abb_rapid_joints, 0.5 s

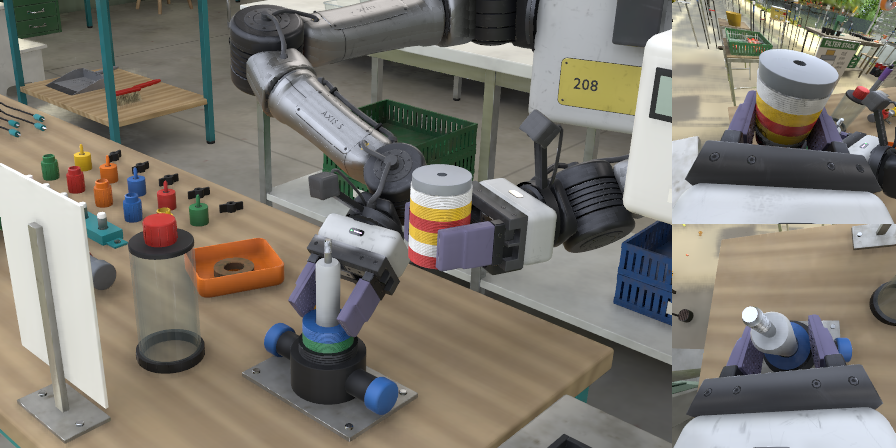R joints 86 38 -104 104 25 -68 -86, 640 -180 100, 81 -9 -58, -12 -99 0, 54. L joints 102 17 -122 93 -27 -42 -43, 664 -51 230, 78 -62 0, -62 -78 0, 56. Torso joints 283. Base. Camera 1366 242 582, -79 -45 -41, -49 87 0
T_ROB_R: MoveAbsJ [85.8,37.9,-104.3,104.2,24.7,-68.5,-85.8], vmax, fine, tool0;
T_ROB_R: g_MoveTo 54.3;
T_ROB_L: MoveAbsJ [102.1,16.7,-122.4,93.1,-26.6,-41.9,-43.4], vmax, fine, tool0;
T_ROB_L: g_MoveTo 55.6;
Set_torso [283.1];
Set_base [0.0,0.0,0.0];

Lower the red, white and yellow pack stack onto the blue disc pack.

T_ROB_R: MoveAbsJ [86.3,38.9,-104.2,106.8,24.7,-69.8,-85.6], vmax, fine, tool0;
T_ROB_R: g_MoveTo 72.1;
T_ROB_L: MoveAbsJ [102.1,16.7,-122.4,93.2,-26.6,-42.0,-43.4], vmax, fine, tool0;
T_ROB_L: g_MoveTo 52.0;
Set_base [0.0,0.1,0.0];
